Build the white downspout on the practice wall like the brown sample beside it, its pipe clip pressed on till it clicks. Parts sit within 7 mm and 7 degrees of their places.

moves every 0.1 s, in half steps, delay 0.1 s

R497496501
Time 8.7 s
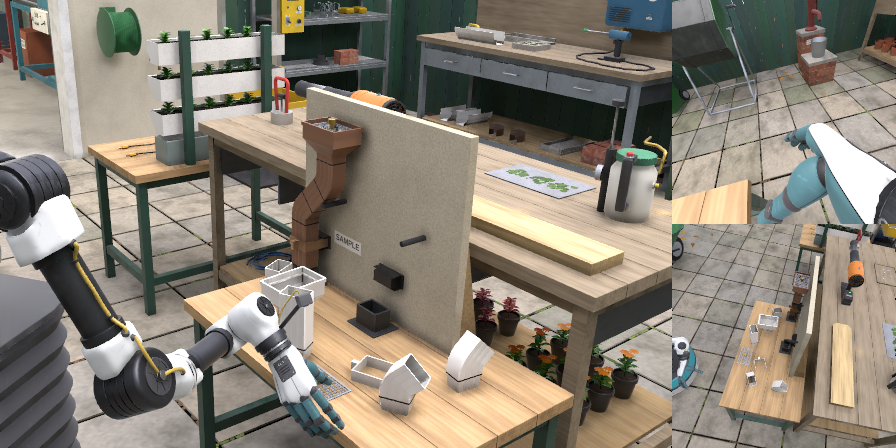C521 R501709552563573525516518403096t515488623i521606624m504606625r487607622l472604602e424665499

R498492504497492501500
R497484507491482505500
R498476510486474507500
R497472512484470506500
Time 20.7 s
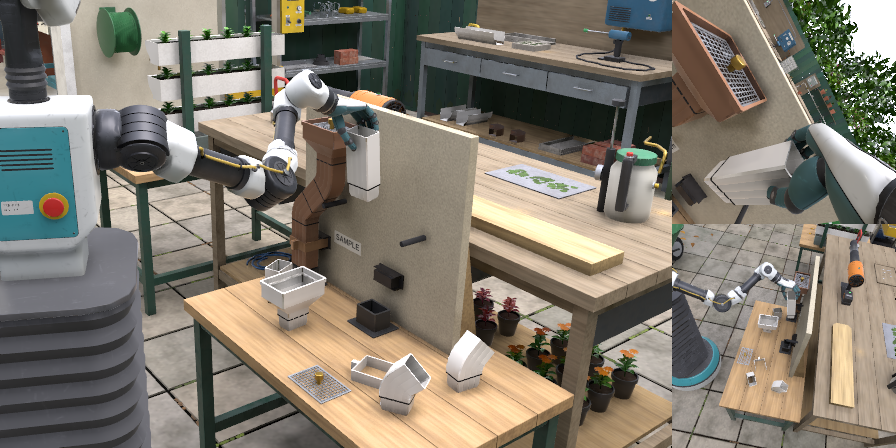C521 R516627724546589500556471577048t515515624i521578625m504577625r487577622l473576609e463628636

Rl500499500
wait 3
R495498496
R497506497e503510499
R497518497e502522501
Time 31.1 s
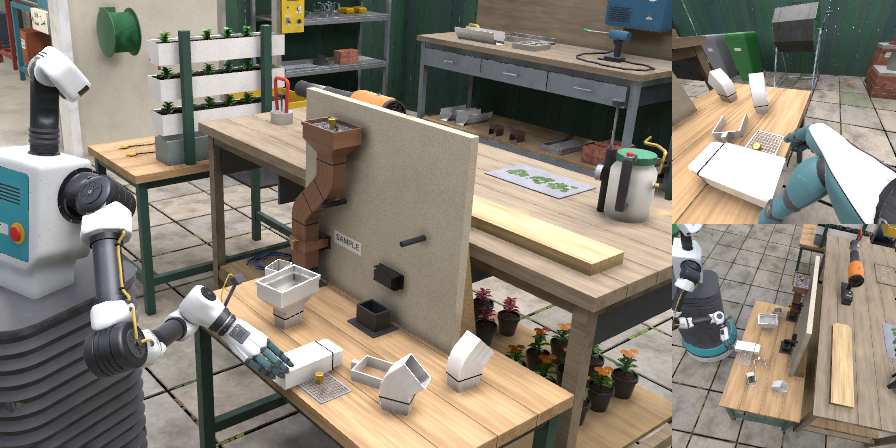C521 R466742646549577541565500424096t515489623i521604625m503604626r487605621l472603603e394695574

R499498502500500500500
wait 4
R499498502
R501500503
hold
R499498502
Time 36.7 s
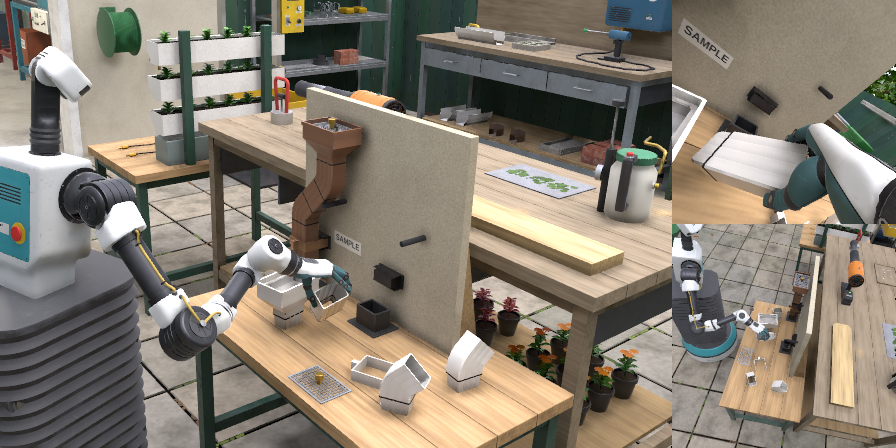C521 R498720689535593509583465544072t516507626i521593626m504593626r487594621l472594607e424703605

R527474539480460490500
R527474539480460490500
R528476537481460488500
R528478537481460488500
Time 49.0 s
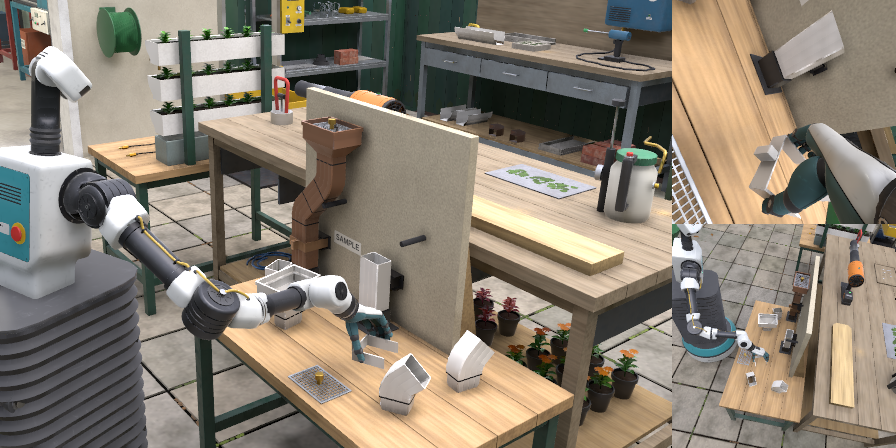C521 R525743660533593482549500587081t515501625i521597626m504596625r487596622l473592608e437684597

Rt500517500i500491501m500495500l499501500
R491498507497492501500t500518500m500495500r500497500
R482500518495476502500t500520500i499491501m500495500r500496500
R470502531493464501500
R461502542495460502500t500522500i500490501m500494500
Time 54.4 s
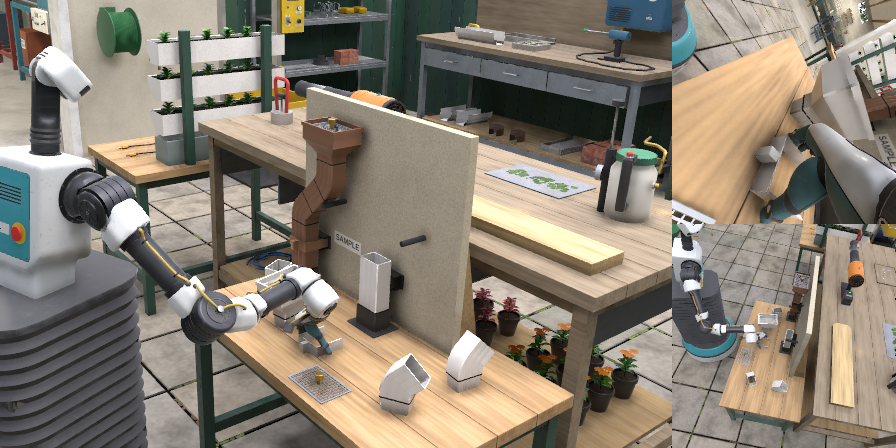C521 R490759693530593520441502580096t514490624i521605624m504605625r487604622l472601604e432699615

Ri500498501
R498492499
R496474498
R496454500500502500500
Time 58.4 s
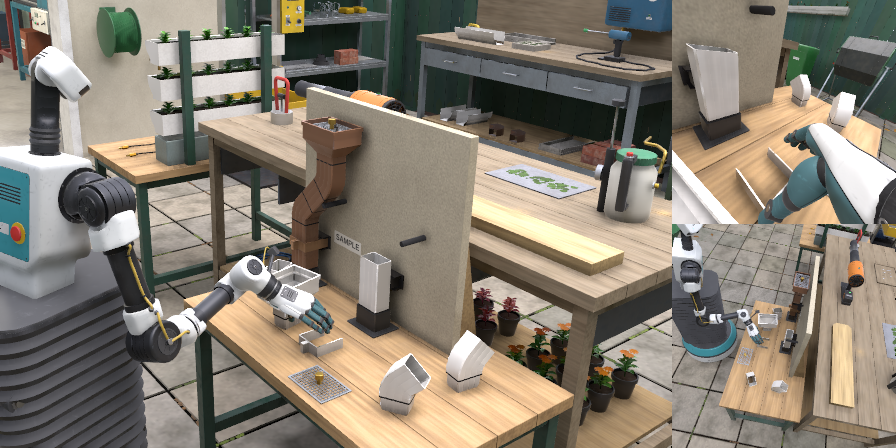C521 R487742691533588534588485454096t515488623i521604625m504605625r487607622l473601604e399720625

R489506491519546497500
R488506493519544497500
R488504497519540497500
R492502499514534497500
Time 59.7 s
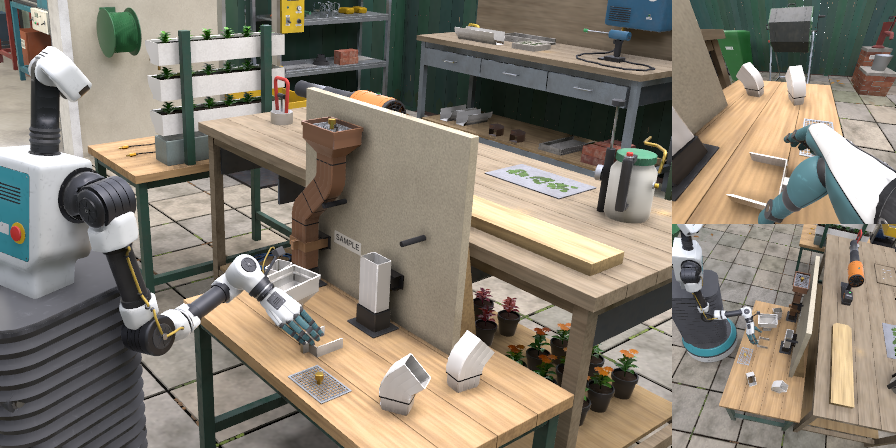C521 R485745689552580531555497416096t515488623i521604625m504605625r487607622l473601604e393722636

R499548497t500501500i500499500m500499500r500495500l499500500
R498540499500500500500t500507502i500497501m500498500
R496530500t500504501m500496500
R498514499t500509502i500499500l500502499
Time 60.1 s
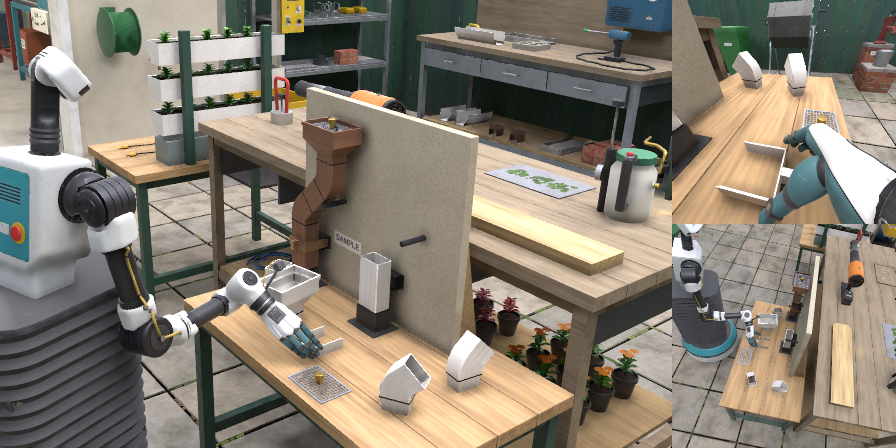C521 R485755688551580532555498416096t515490624i521600626m504605625r487602622l472599605e392722635

R498504499t500499499i500501499
Rt500498499
Rt500503499i500496499m500494500r500494500l500495503
Rt500513500i500488500m500488500r500488500l500490504
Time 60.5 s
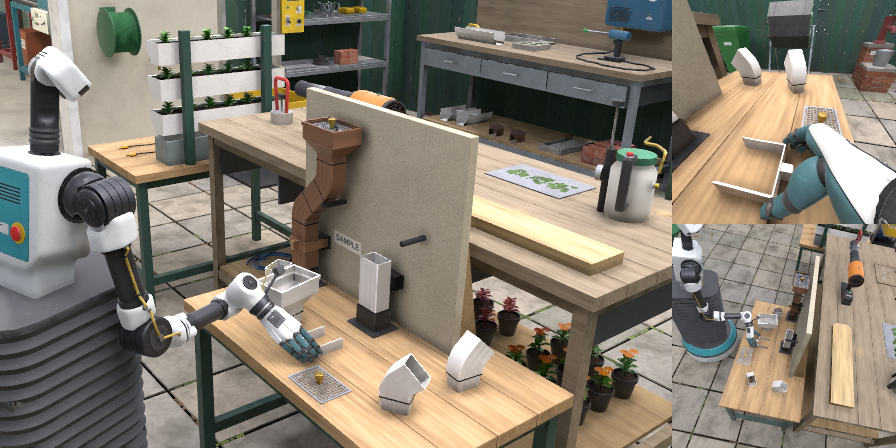C521 R485757688552580531555498416092t515494624i521600625m504601625r488602621l472601604e392722635

Rt500513500i500488500m500488500r500487500l500491504
Rt500505500i500498500m500488500r499487500l500492502
Rt501506501i500496501m500502500r499496500l500498501
Rt501514501i500490501m500502500r499500500
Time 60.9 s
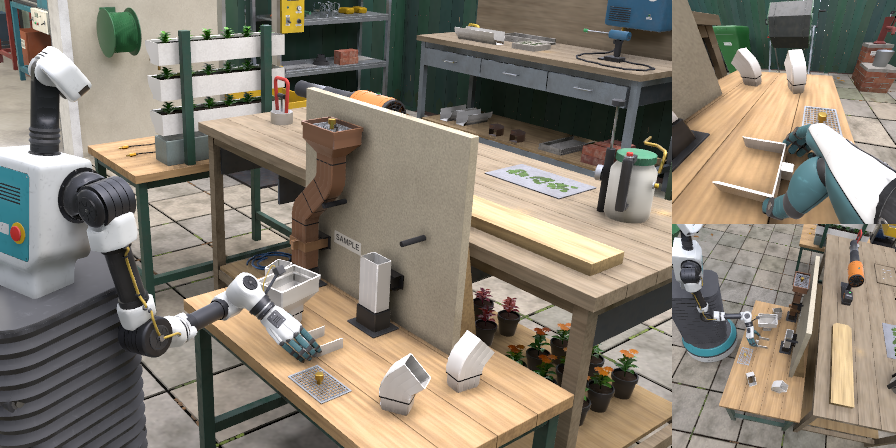C521 R485757688552580531555497416076t515501624i521595625m504588625r488590621l472590609e392722635

Rt501522500i500485501m500501500r499502500
Rt501523500i499484501
R498496499t502523499i499483501m500496500r499499501l500498500
R498484499i499482501
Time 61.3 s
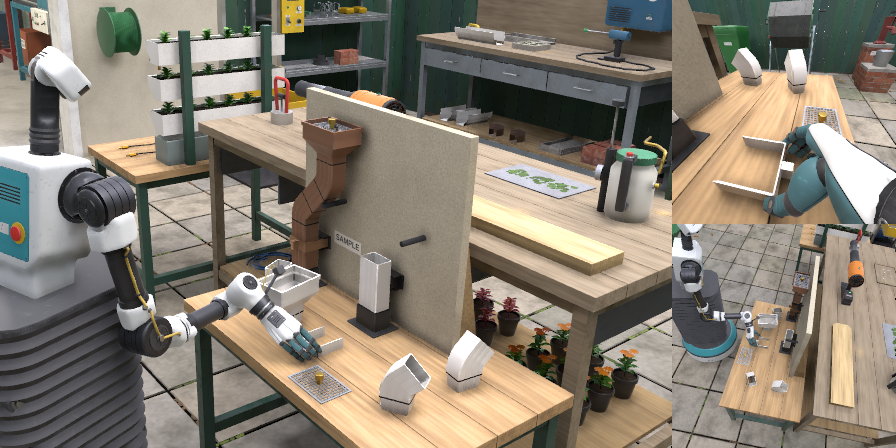C521 R485757688551580531555498416074t514503625i521596625m504589625r488590621l472590609e392722635

R498468499t502521499i499481501
R500448500t502519500i499482501r500497500
R498440499
R498438499
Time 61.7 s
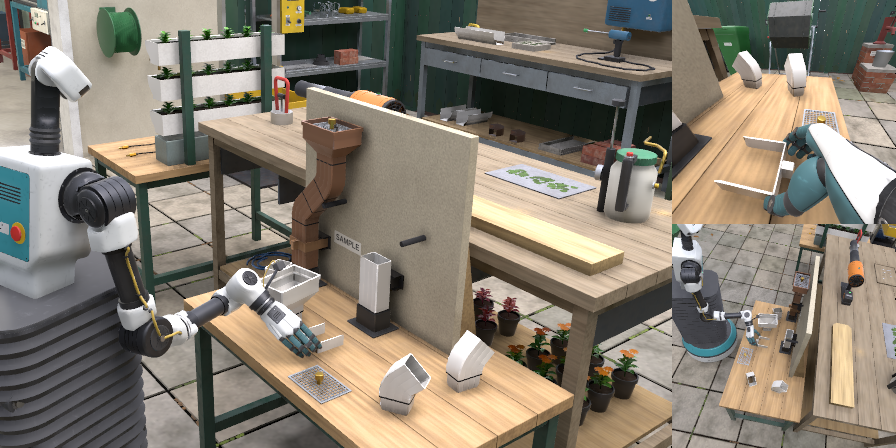C521 R485753688551580532555498416073t514504625i521596625m504586625r487588622l472588609e392722635

R497444501
R497462501
R498482499
hold
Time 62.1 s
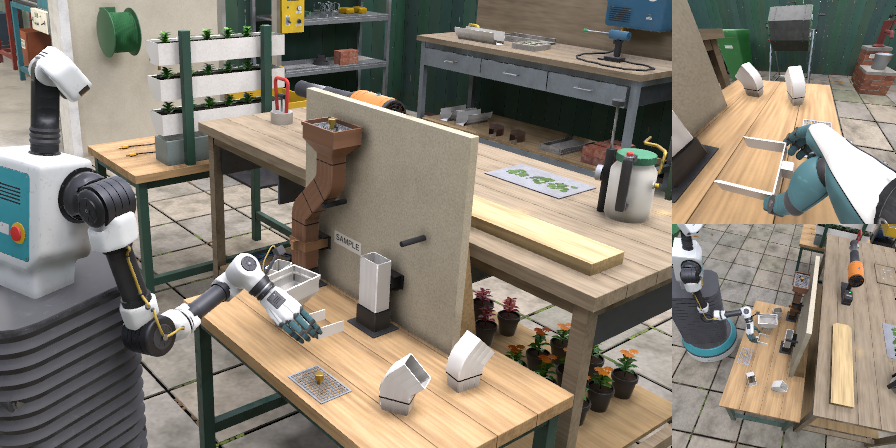C521 R485743688551580532555498416073t514504625i521596625m504586625r488586622l472588609e394722636

hold
R498496499
R507486505
R522470515
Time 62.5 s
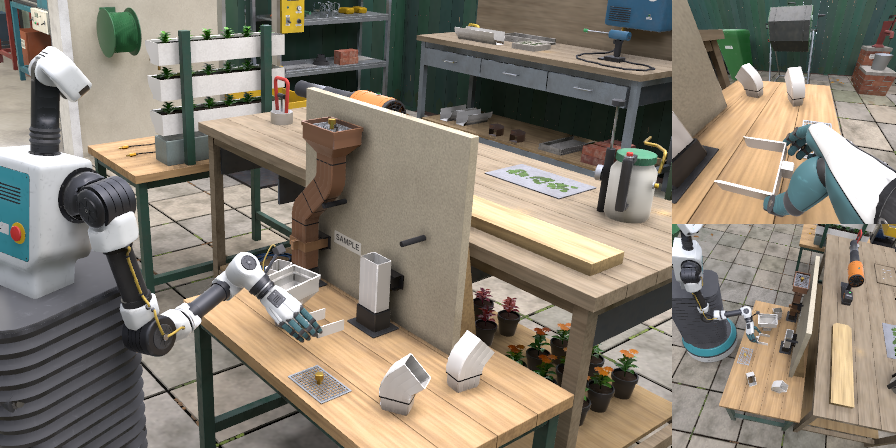C521 R485742688551580532555498416073t514504625i521596625m504586625r488586622l472588609e394722635

R538454529503502499500t503520499
R551446545
R557444556504502500500
R559446561503500497500
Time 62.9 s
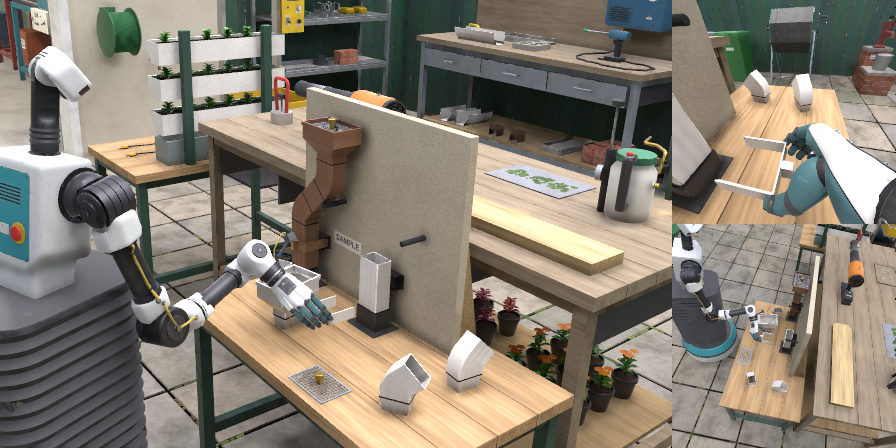C521 R493734695552579532554499416073t515504625i521596625m504586625r488586622l472588609e401720642

R553454554
R543468544501500498500
R529480529
R518486518
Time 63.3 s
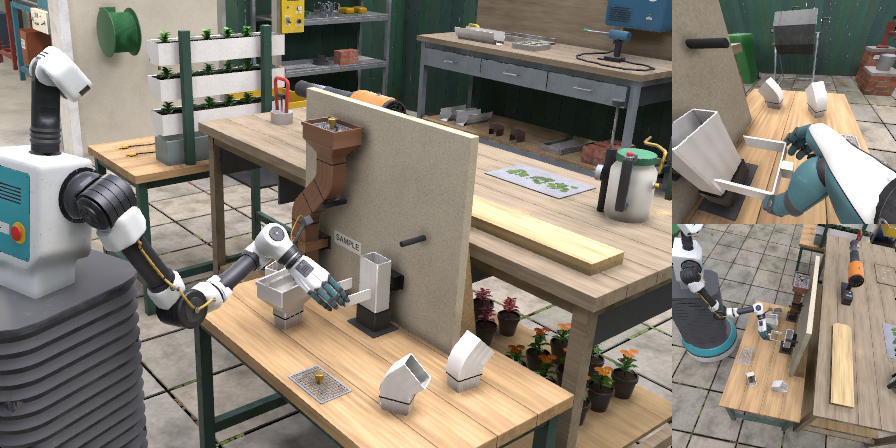C521 R503727705553578533554499416073t515504625i521596625m504586625r488586622l472588609e409714655

R509490510
hold
R499496502
R498496499501502498500
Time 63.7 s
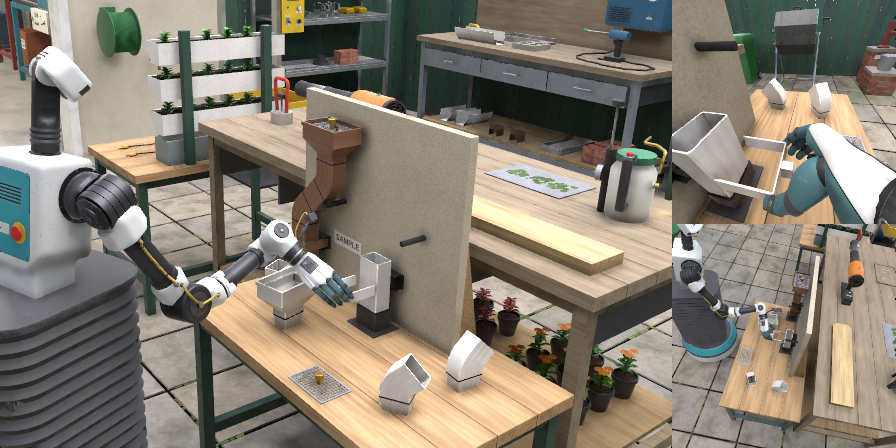C521 R505726707553578533554499416073t515504625i521596625m504586625r488586622l472588609e411712658

hold
R498496499
hold
hold
hold
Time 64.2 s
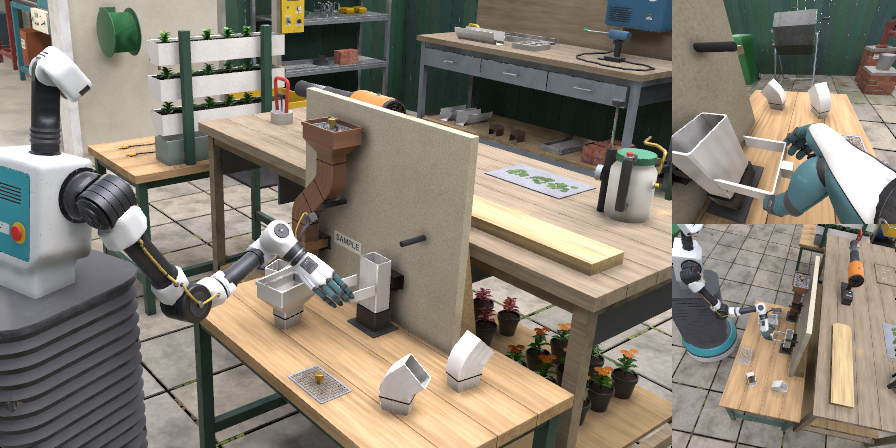C521 R505726707553578533553499415073t515504625i521596625m504586625r488586622l472588609e411712658

R501494503499498502500
R506494507497498501500
R512494512
R515496515
R523496518
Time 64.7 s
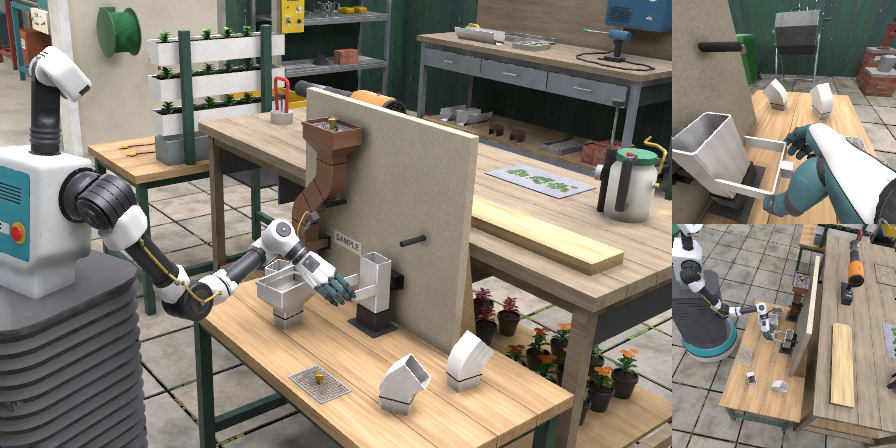C521 R507726708553579532554499416073t515504625i521596625m504586625r488586622l472588609e412711660

R528496522
R531494524
R533494525
R531494524
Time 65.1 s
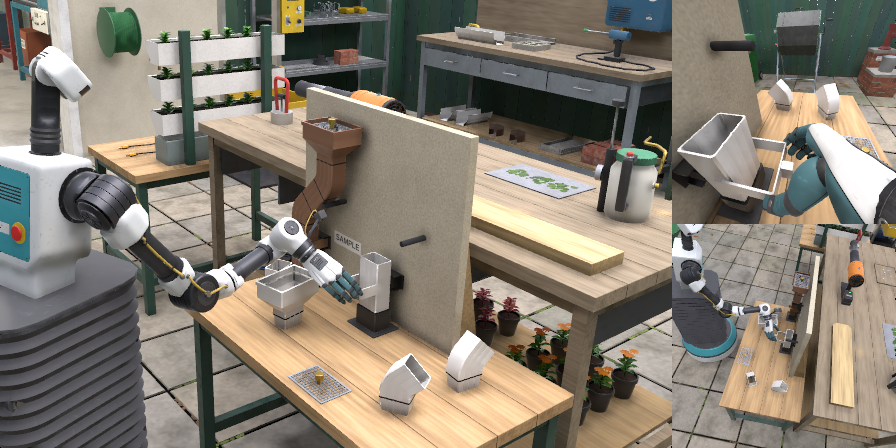C521 R511726712553579532554499416073t515504625i521596625m504586625r488586622l472588609e416707665

R528496522
R523494518
R517494516500498500500
R512494512
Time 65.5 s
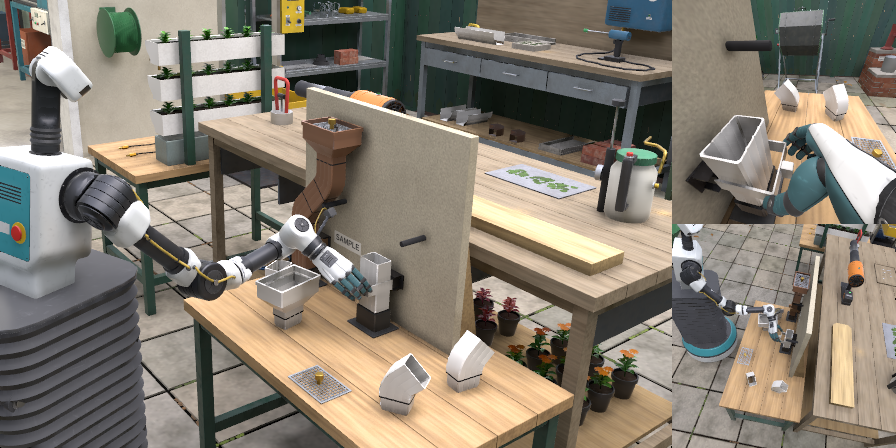C521 R518726717553579532554499416073t515504625i521596625m504586625r488586622l472588609e420702670

R510496508
R507496505
R503496503
hold
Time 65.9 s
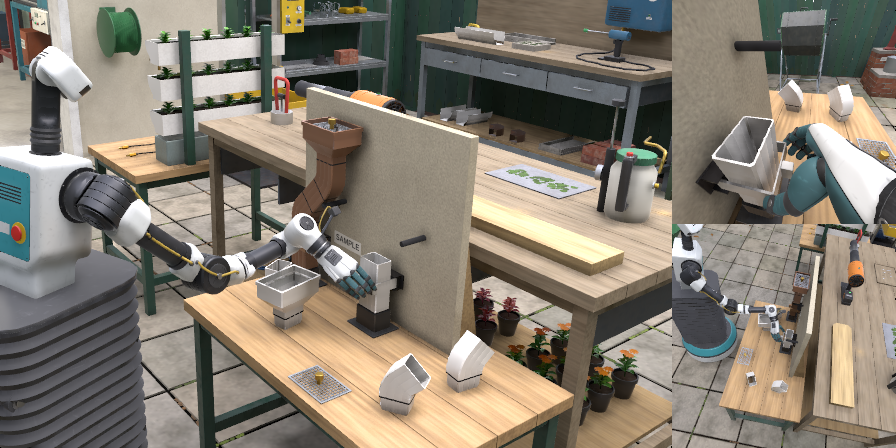C521 R521726719552579533554499416073t515504625i521596625m504586625r488586622l472588609e421699672

hold
hold
R498494499t502535495i499473499m500496499
Rt505554485i499462496m500490498
R503494503t505559482i499458495m500489498
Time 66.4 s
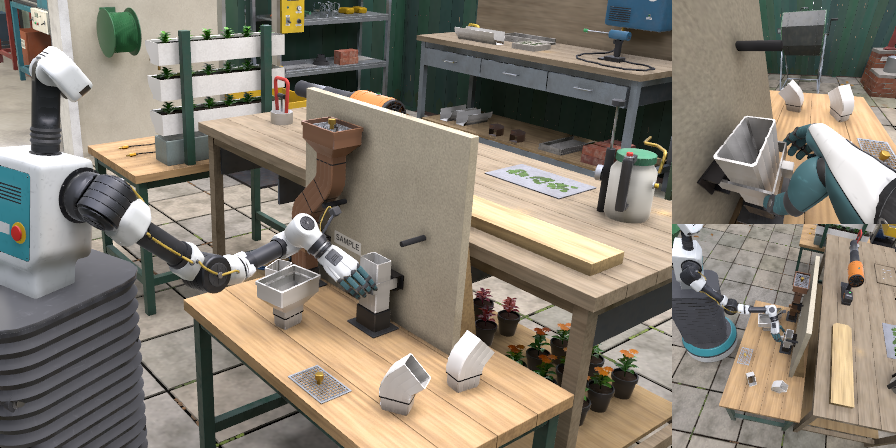C521 R521726719552579533554499416070t515505625i521597625m504584625r488586622l472588609e421699673

R508496506t507559479i499453493m500489498r500496500l500497500
R517496511t507556480l500496500
R524496514t507549485i499458497m500498500r500496500
R528496516t507541490i499461499m500503501
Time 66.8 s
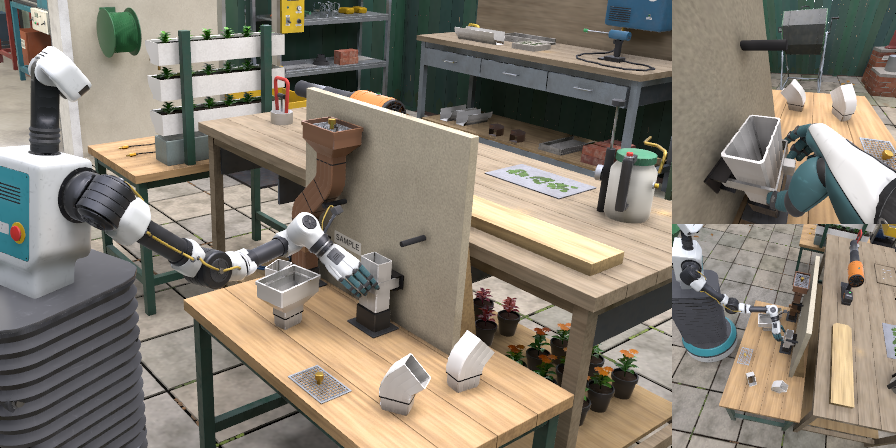C521 R523726722552579533555499416062t513510624i521600623m504573623r488583622l472585609e422697674

R529496514t504536493i500468500m500505502
R534496516t504527496i501472501m501508502
R537496520t504518499i501477502m502511503
Rt505510500i502482502m503513504
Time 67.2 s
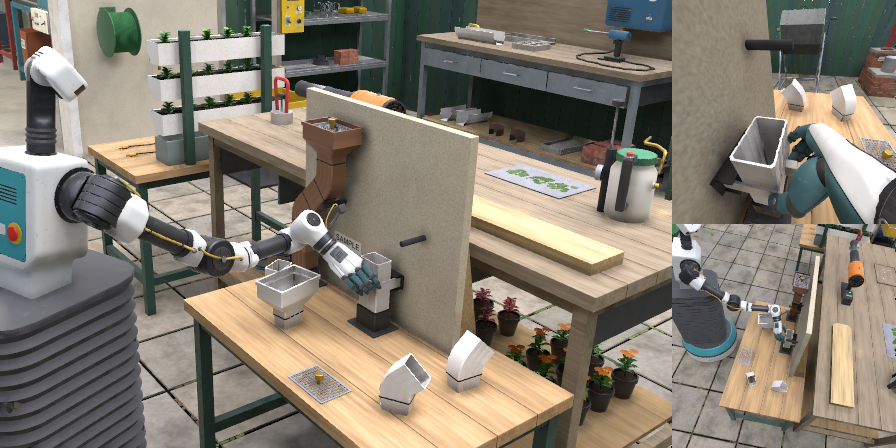C521 R524726723551580531553499415063t510508624i519599623m501572621r487582622l472584609e425691679

Rt506508501i502483502
R505504504500500500500 B500500500
R505504504m503514506
Rt504510500
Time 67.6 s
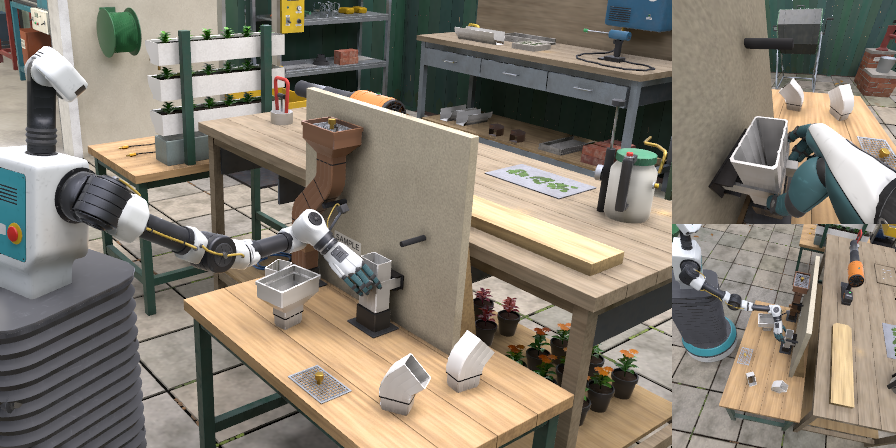C521 R524726722551581529550499414065t512506624i522598624m502573621r487582622l472584609e425689680

hold
hold
R507502505
R505502504
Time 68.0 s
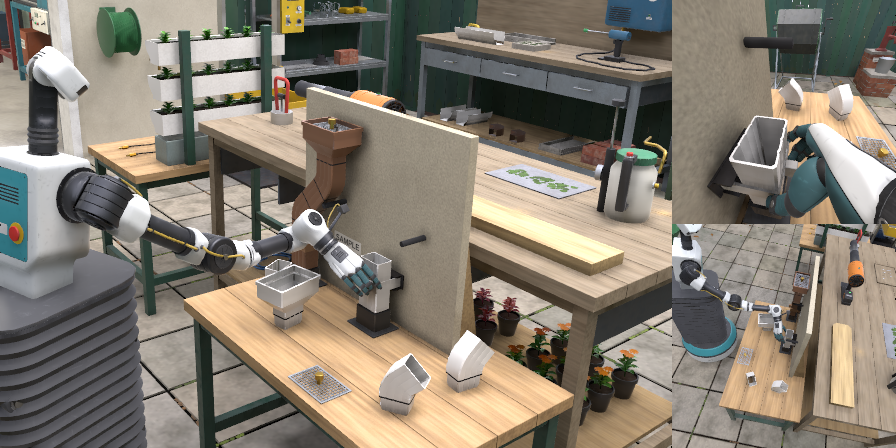C521 R524727722551581529551499414065t512505624i522598624m502573621r487582622l472584609e425690680

R503500503
R501500503
R499498502
hold
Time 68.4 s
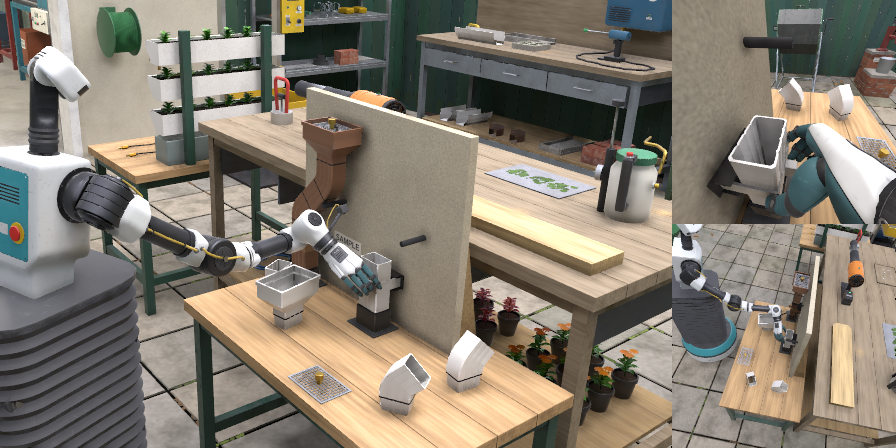C521 R524727722551581529551499414067t513505624i523598624m502575622r487582622l472584609e425691679

R497496501
R496496500
R496496500t501512500m502505501
Rt501523498i498479501m501501500
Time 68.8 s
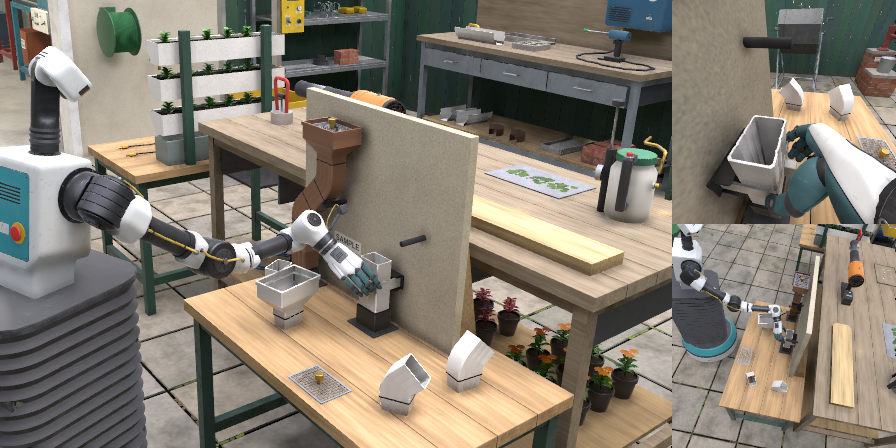C521 R524727722551581530551499414069t514505624i523598624m503580624r488582622l472584609e424692678

R496496500500498500500t501522498
R494496498t501517499i498481501m501502500
R491494496t500513500i498482502
R488494493t500511500i498484501m501501500
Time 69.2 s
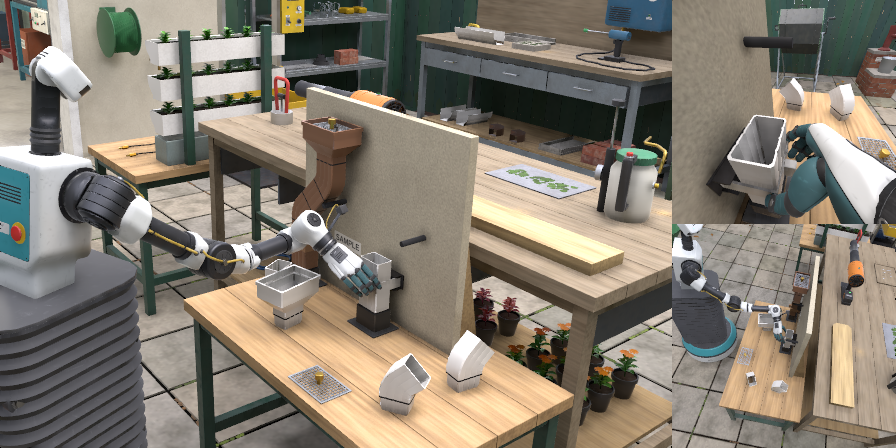C521 R524727722551581530552499415069t514506624i523598624m503581624r488582622l472584609e424692678

R486496492t499511500m501504501
Rt499510500
R487496495t499509500i497485501m500503501
Rt498509500i497486501
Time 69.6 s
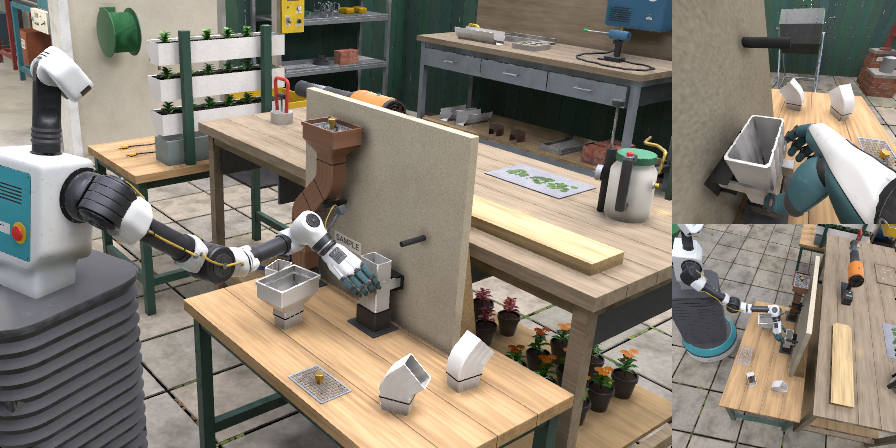C521 R523727721551581531553499415071t515505624i524598624m504585625r488582622l472584609e423694677

hold
Rt498509500
hold
Rt498508500
Rt497508500
Rm500501500
Rt498505500i499491501
Rt500501500i500498500m500499500
Rt501498500i500502500m500501500r500502500l500502500
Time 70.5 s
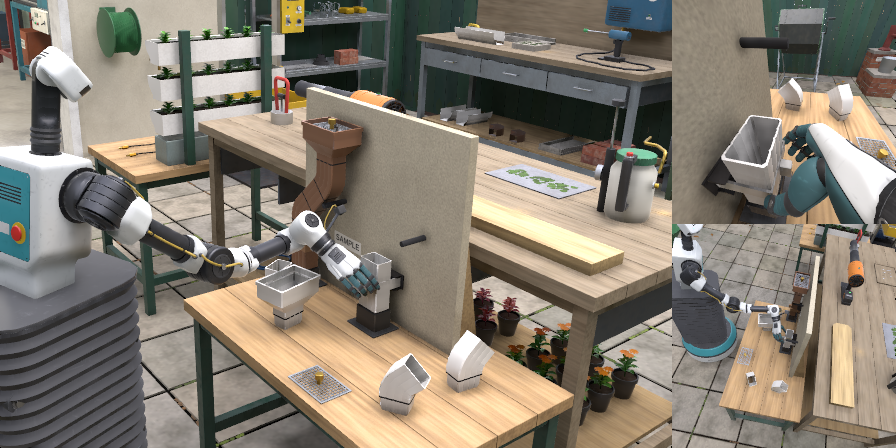C521 R523727721551581530552499415073t514504624i523598624m504586625r488582622l472584609e423695676

Rt501496500i500503500m500504500r500504500l500503500
Rt500493500i499505500m500510500r500510500l500506500
Rt500486499i498508499m500517500r500521500l500515495
Rt500489499i498505500m500514500l501513495
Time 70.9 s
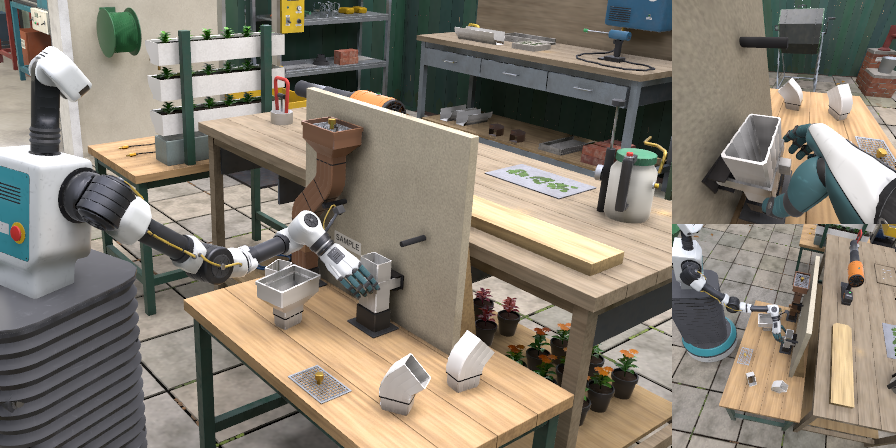C521 R522727721550581530552499415085t515499624i523604624m504593625r487589622l472590609e423695676

Ri498500501l500510495
Ri499496502
hold
R493492495
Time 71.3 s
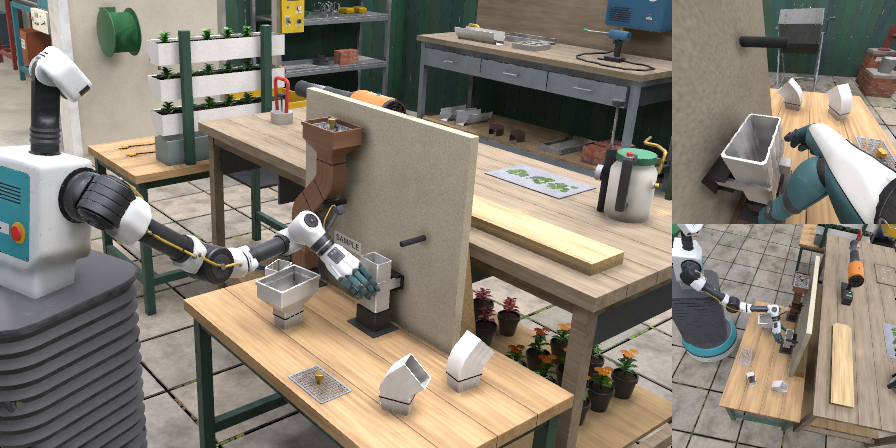C521 R522727721550581530552499415096t515490623i521605625m504604625r487604622l472601604e423695676

R484482487
R472474480
R460464471
R454458466
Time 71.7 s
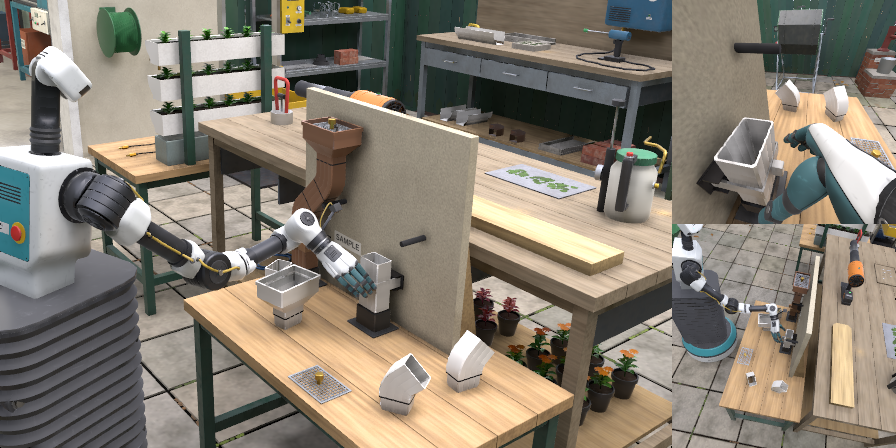C521 R519724719551581530552499415096t515490623i521603625m504604625r487604622l472601604e422698674

R449452462
R449450462
R454456466
R464464472
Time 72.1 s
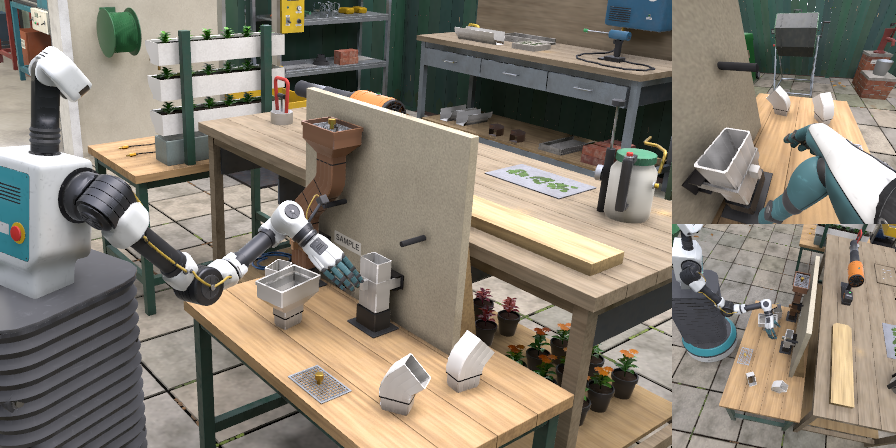C521 R509715711551581530552499415096t515490623i521603625m504604625r487604622l472601604e418705667

R478478485
hold
hold
hold
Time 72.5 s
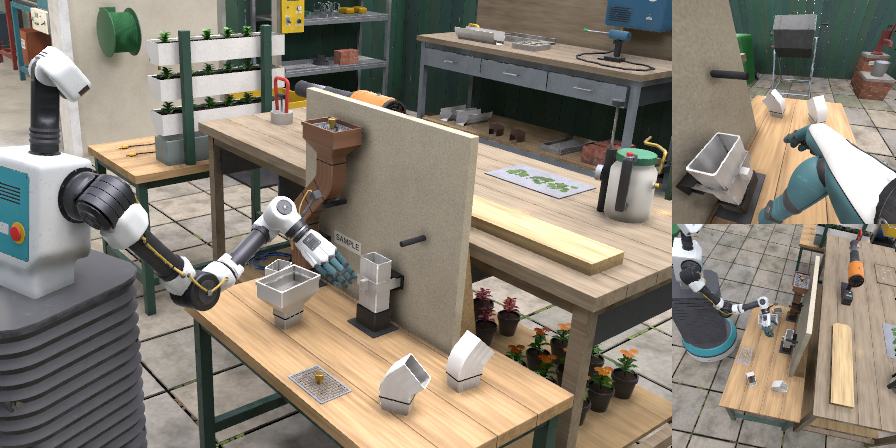C521 R506712708550581530552499415096t515490623i521603625m504604625r487604622l472601604e416707664

hold
hold
B499498501
B498494502
B496490502
